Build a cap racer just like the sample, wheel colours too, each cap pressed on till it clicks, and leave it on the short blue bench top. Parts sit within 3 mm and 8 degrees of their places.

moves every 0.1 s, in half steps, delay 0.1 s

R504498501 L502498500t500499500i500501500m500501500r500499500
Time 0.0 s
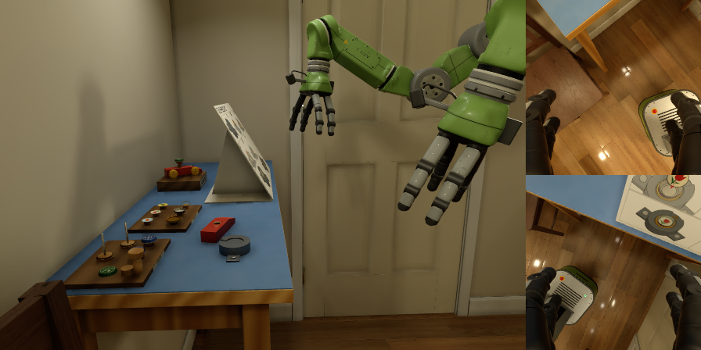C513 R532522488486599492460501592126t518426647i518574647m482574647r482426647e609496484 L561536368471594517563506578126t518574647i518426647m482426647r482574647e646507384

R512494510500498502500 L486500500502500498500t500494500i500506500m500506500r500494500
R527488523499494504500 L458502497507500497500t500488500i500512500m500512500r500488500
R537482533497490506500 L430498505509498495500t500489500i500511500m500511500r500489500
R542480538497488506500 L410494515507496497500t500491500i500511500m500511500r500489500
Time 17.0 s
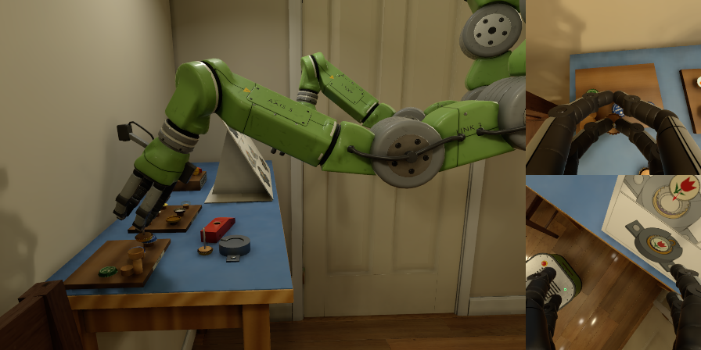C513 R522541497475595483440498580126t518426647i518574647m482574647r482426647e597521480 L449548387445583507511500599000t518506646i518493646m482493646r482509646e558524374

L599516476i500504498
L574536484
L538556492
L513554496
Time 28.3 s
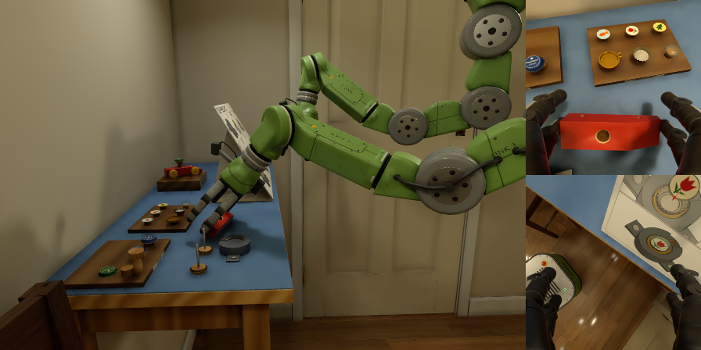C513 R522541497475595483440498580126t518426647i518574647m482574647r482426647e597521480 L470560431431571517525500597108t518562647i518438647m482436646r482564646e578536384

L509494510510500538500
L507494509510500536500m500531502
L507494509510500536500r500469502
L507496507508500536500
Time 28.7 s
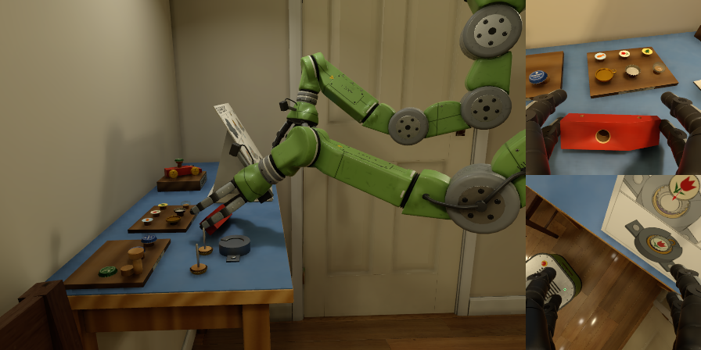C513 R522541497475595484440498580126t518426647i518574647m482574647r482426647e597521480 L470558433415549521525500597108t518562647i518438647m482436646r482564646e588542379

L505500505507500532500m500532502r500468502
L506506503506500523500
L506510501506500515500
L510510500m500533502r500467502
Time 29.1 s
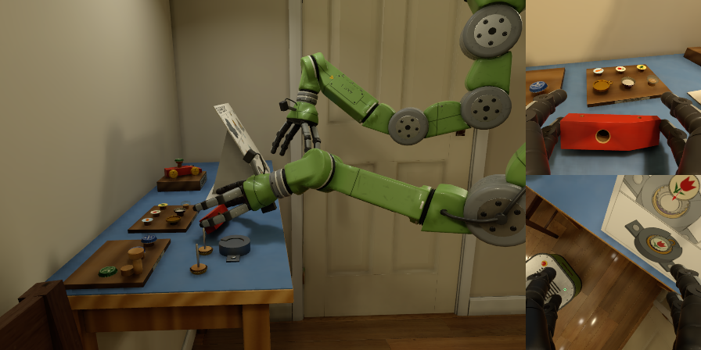C513 R522541497475595484440498580126t518426647i518574647m482574647r482426647e597521480 L471559434408532523525500597108t518562647i518438647m482436646r482564646e593545377

L513508496m500533501r500467501
L515504494m500534501
L517504495r500466501
L517506495
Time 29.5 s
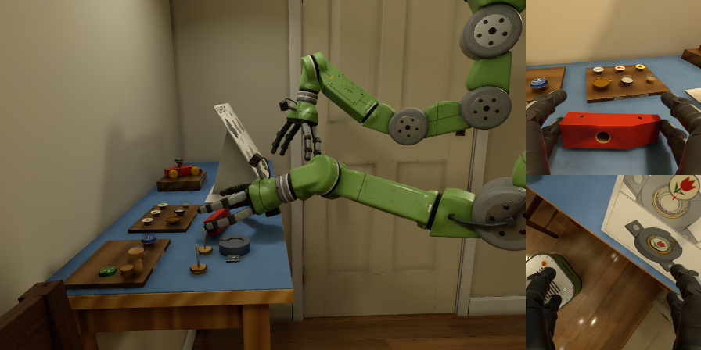C513 R522541497475595484440498580126t518426647i518574647m482574647r482426647e597521480 L474560433408531523525500597108t518562647i518438647m482436646r482564646e596546375

L513504496498500500500m500535501
L509502497499500496500r500465501
L505502497496500487500
L501500496493500479500m500536501
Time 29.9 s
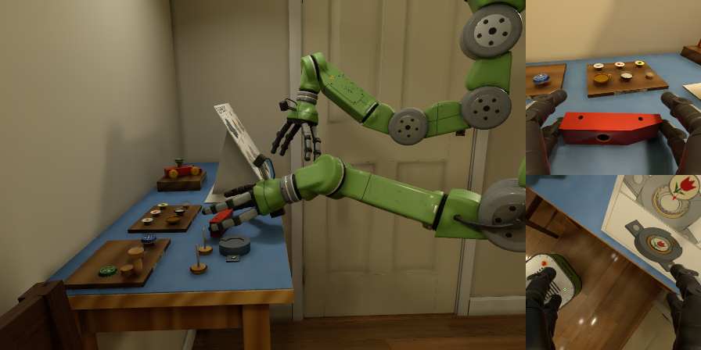C513 R522541497475595484440498580126t518426647i518574647m482574647r482426647e597521480 L476560433409533523525500597108t518562647i518438647m482436646r482564646e597546375

L498500498492500472500r500464501
L498498502491500466500
L496498501490500464500m500537501
L496498501490500464500r500463501
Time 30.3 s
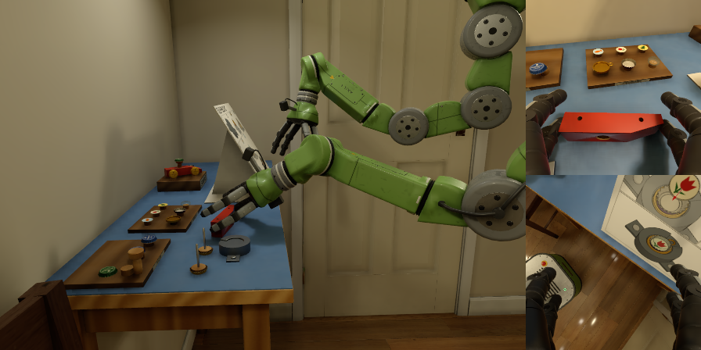C513 R522541497475595484440498580126t518426647i518574647m482574647r482426647e597521480 L475561433420556520525501597108t518562647i518438647m482436646r482564646e589541379

L496486499493500468500
L498466500494498475500m500538501
L497440491496496487500m500538501r500462501e466478519
L494422475500492502500m500539501e482486509
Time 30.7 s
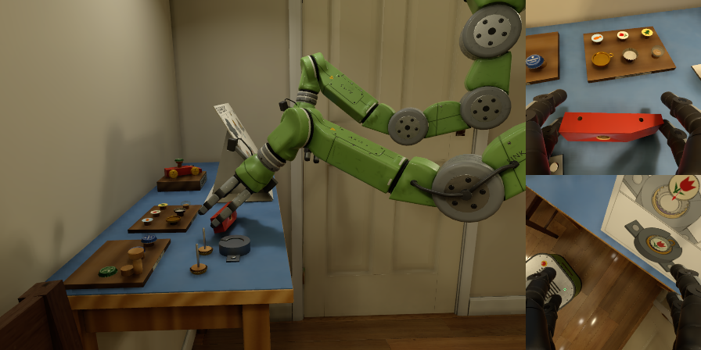C513 R522541498475595484440498580126t518426647i518574647m482574647r482426647e597521480 L475555432431570516523501597108t518562647i518438647m482436646r482564646e581536384

L487432447502488512500m500539500r500462500e499496494
L477460419501484516500r500461500e512506480
L474488402501484516500e519516471
L470496398501484516500
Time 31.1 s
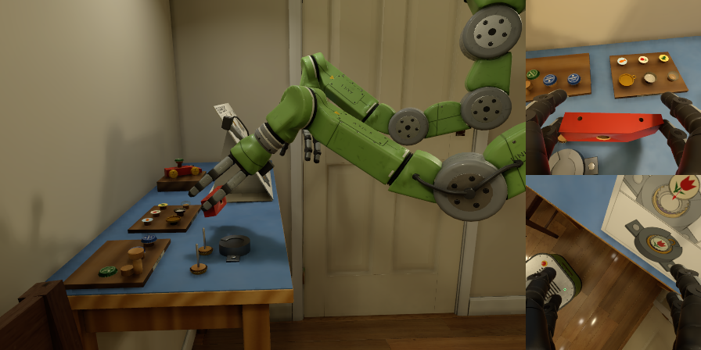C513 R522541497475595483440498580126t518426647i518574647m482574647r482426647e597521480 L470545417423563510513501599108t518562647i518438647m482436646r482564646e582537380

L472498400503484519500m500540500r500460500
L473498404501484518500
L479496419502486514500
L486496441500490510500
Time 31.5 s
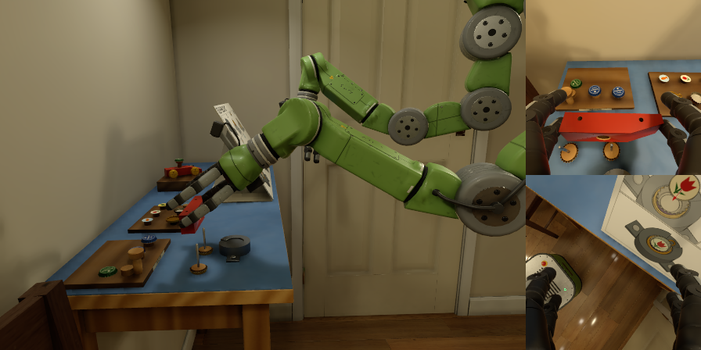C513 R522541497475595484440498580126t518426647i518574647m482574647r482426647e597521480 L464545399416554503504501600108t518562647i518438647m482436646r482564646e585539375

L492498464501494508500m500541500r500459500
L496498485
L501498496500498502500
hold
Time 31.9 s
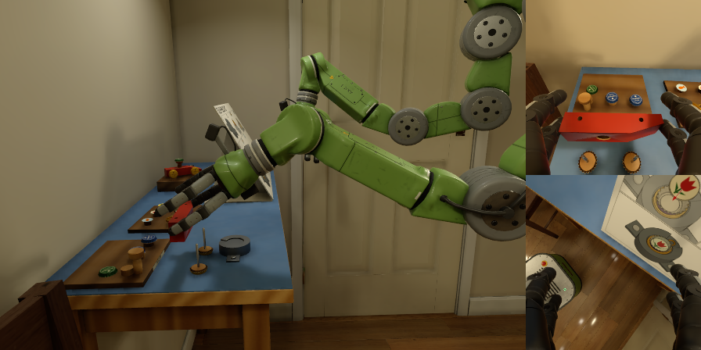C513 R522541497475595484440498580126t518426647i518574647m482574647r482426647e597521480 L462545392413550500500500600108t518562647i518438647m482436646r482564646e586540374

Lm500542500r500458500
hold
L506498499
L524500500
L540504501
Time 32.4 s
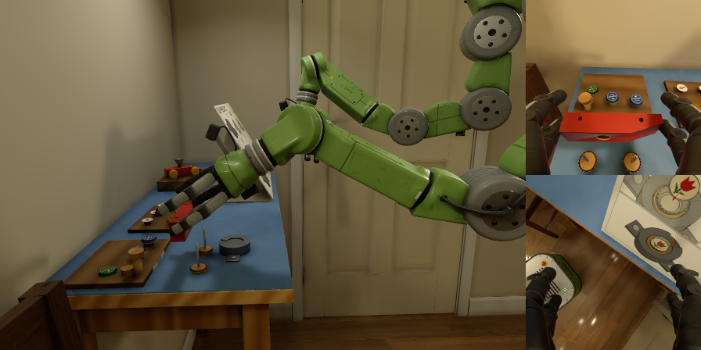C513 R522541497475595484440498580126t518426647i518574647m482574647r482426647e597521480 L463545392413550499499500600108t518562647i518438647m482436646r482564646e588541373

L539506498498500500500m500543500r500457500
L527508498
L512512500
L504514501
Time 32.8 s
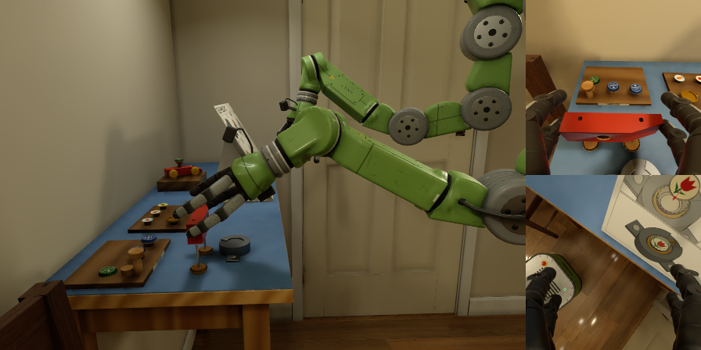C513 R522541497475595484440498580126t518426647i518574647m482574647r482426647e597521480 L470546392414550499499501600108t518562647i518438647m482436646r482564646e593542372

L500512500m500544500
L502508498r500456500
L502504498
hold
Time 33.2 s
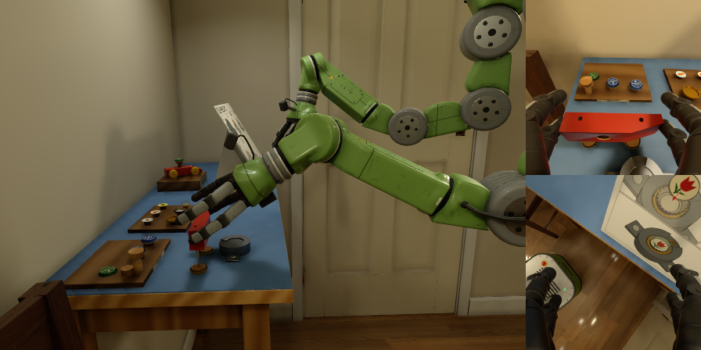C513 R522541497475595484440498580126t518426647i518574647m482574647r482426647e597521480 L470549392414550499499501600108t518562647i518438647m482436646r482564646e594542372

hold
hold
L502512500
L502526500
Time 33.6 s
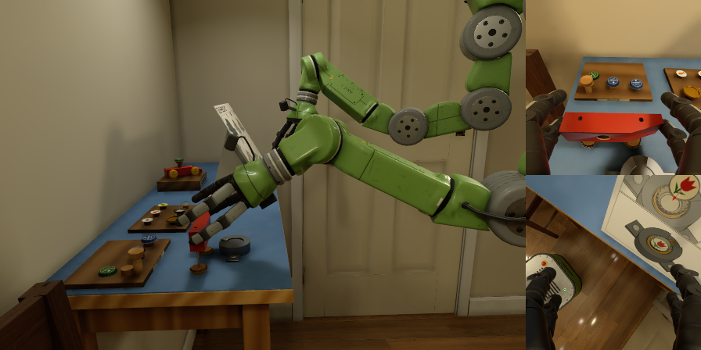C513 R522541497475595484440498580126t518426647i518574647m482574647r482426647e597521480 L470549392414550499499501600108t518562647i518438647m482436646r482564646e594542372

L502534498
L502532498
L502526498
L502516500
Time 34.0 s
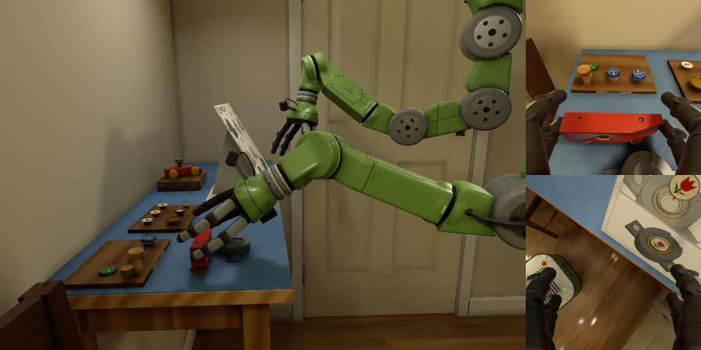C513 R522541497475595484440498580126t518426647i518574647m482574647r482426647e597521480 L470557392414550499499501600108t518562647i518438647m482436646r482564646e596543371

L502508500
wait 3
Li500499500m500501501r500499501
Lt500503500i500496500m500498501r500502501
Lt500508500i500492500m500494501r500506501
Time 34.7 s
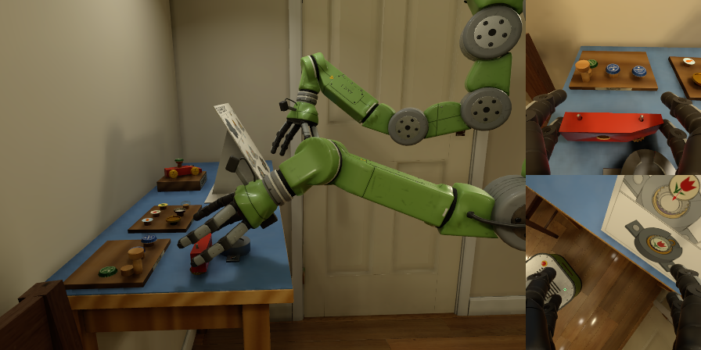C513 R522541497475595484440498580126t518426647i518574647m482574647r482426647e597521480 L470558392414550499499501600109t518563647i518438647m482435646r482565646e596544371

Lt500510500i500490500m500493500r500507500
Lt500508500i500492500m500493500r500507500
hold
Lm500499500r500501500
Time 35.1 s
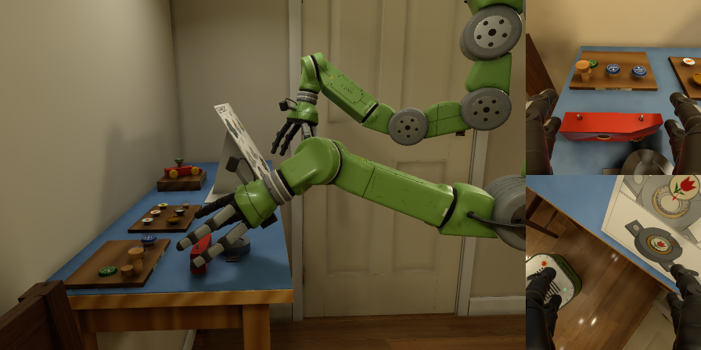C513 R522541497475595484440498580126t518426647i518574647m482574647r482426647e597521480 L470558392414550499499501600126t518574647i518426647m482425647r482575647e596544371

hold
hold
L500476500499508496500t500494500i500506500m500505500r500495500
L495458503497516491500t500488500i500512500m500511500r500489500
L480464509496524487500t500489500m500511500r500489500
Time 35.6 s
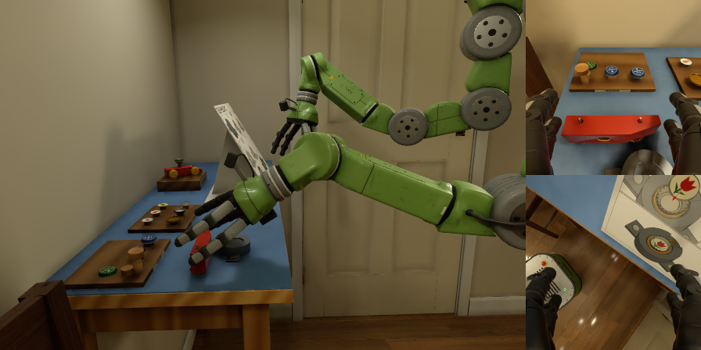C513 R522541497475595484440498580126t518426647i518574647m482574647r482426647e597521480 L469554393415553503505502600119t518568647i518433647m482432647r482568647e594542371

L465484514493530483500t500491499i500510499m500511499r500490499
L457496517493534483500t500494499i500510499m500511499r500489499
L456500519493534483500t500495500i500511500m500511500r500489500
L456500519493534483500t500494500i500512500m500512500r500488500
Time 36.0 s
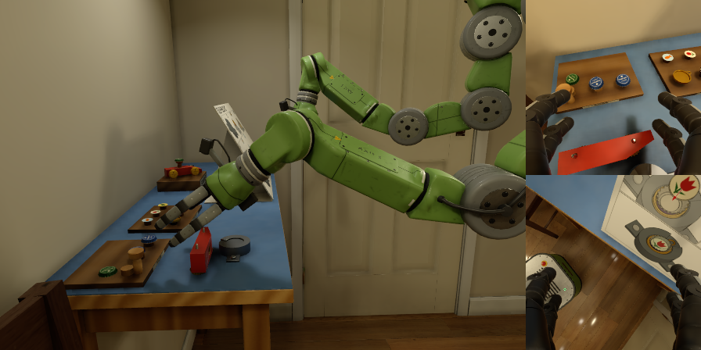C513 R522541497475595484440498580126t518426647i518574647m482574647r482426647e597521480 L462553396424562517526505596098t518558646i518444646m482445646r482555646e584539373

L456498519493534483500t500493500i500512497m500513496r500487496
L458498519493534483500t500492500i500512493m500512492r500488492
L457500517493532483500t500492500i500513487m500513486r500488486
L456500519495532483500t500491497i500512487m500511488r500488488
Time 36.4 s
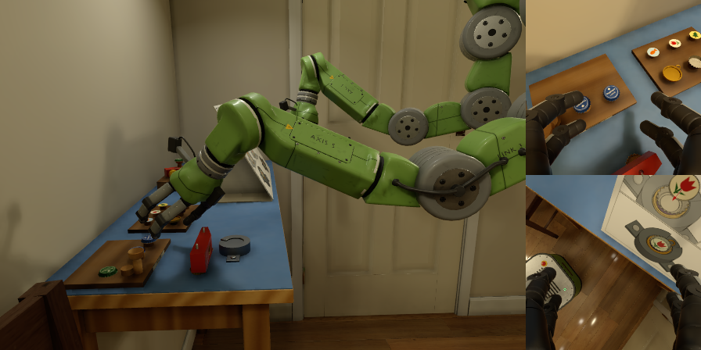C513 R522541497475595484440498580126t518426647i518574647m482574647r482426647e597521480 L451554402441574532552505585069t518548647i518463639m482464638r482537638e562529373

L456498519495532483500t500491493i500504493m500504493r500496493
L456498519492532485500t500491490i500503496m500503497r500497497
L461500518492530485500t500488487i500502498r500498499
L476508512494524489500t500490494i500504497m500504498r500496498
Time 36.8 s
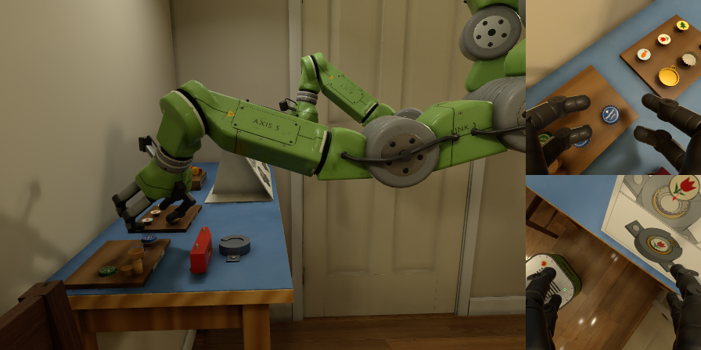C513 R522541497475595484440498580126t518426647i518574647m482574647r482426647e597521480 L442555406459582540572501570049t518534636i518470631m482470631r482530631e544515374

L489514506497516493500t500490499i500516494m500516494r500484494
L500510502499508496500t500504501i500500501m500500501r500500501
L502500500t500502497m500496502r500504502
Lt500501497i500494503m500494503r500506503
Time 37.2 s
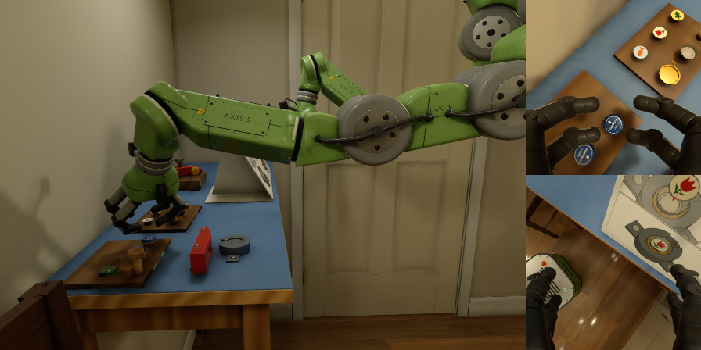C513 R522541497475595484440498580126t518426647i518574647m482574647r482426647e598521480 L440557407466584542577500564041t518531633i518474630m482475630r482526630e539511374

Li500497501m500496501r500503501
Lt500499499m500498500
hold
L502508502
L499524506
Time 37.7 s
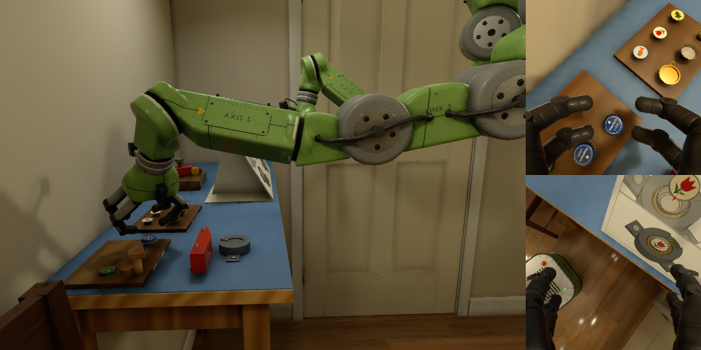C513 R522541497475595484440498580126t518426647i518574647m482574647r482426647e597521480 L440557407465584542577500564042t518529631i518471631m482471631r482528631e539511374

L497532508
L497528506
L499518504t500493500i500506500m500506500r500494500
L504510501t500488500i500511500m500511500r500488500
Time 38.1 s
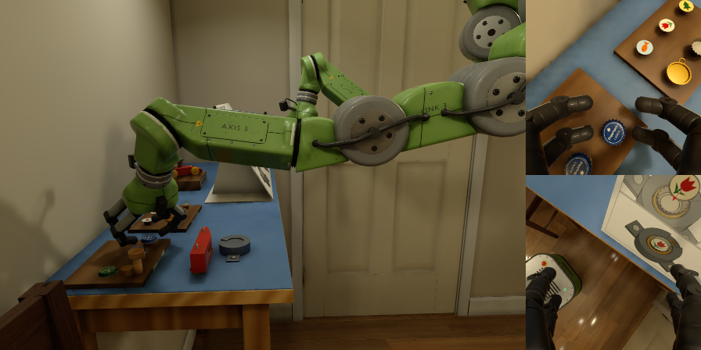C513 R522541497475595484440498580126t518426647i518574647m482574647r482426647e597521480 L439564409466584542577500564039t518527631i518472631m482472631r482527631e538512375

Lt500489500i500512500m500512500r500488500
Lt500493500i500505500m500505500r500494500
Lt500502500i500501499m500501499r500498499
L502500500t500506499i500502498m500504497r500495497
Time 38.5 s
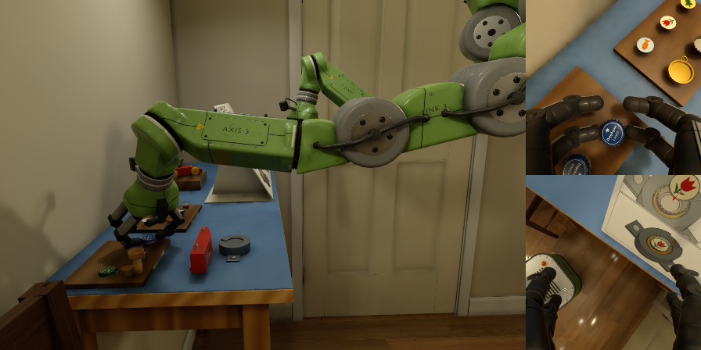C513 R522541497475595484440498580126t518426647i518574647m482574647r482426647e597521480 L439564409465584542577500564019t518517631i518482631m482478632r482520632e538512375

Lt500505499i500504498m500507497r500493496
Lt500502499
hold
Lm500506498
hold
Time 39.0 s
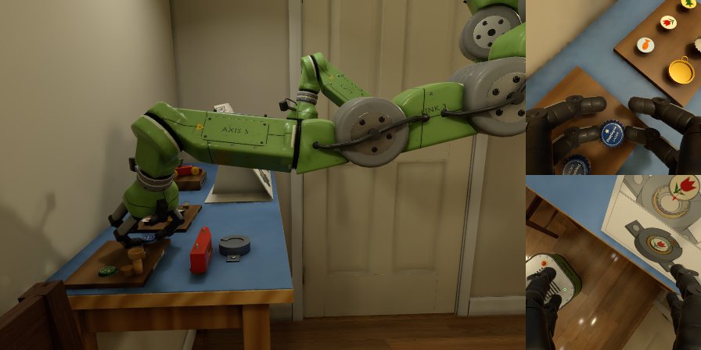C513 R522541497475595484440498580126t518426647i518574647m482574647r482426647e597521480 L439564409465584542577500564020t518522629i518486629m482479631r482519631e538512375

hold
L502474498500496500500
L509450497500490500500
L536448492500478502500e540532503
L565462485500468500500e573556502
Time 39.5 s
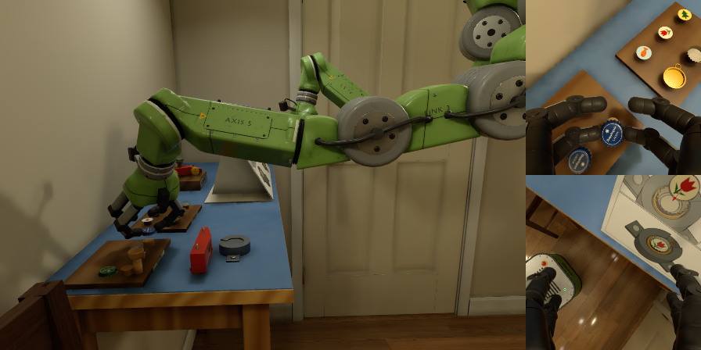C513 R521541497475595484440498580126t518426647i518574647m482574647r482426647e597521480 L442557408461584538571500571020t518522629i518486629m482480630r482518630e543514375

L586478480500464500500e585562500
L593488479500464500500
L595498479500464498500
L591498479500462498500
